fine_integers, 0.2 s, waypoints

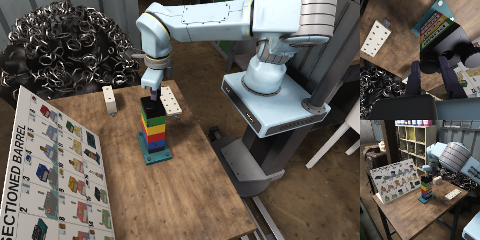R 546 87 225, 0 -1 -100, 56 83 -1, 29. Base. Camera 707 620 667, -29 -63 -72, -93 35 7
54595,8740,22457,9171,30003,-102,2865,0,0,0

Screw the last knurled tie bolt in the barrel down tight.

54626,8835,22457,9157,30010,-103,4387,3,5,-2
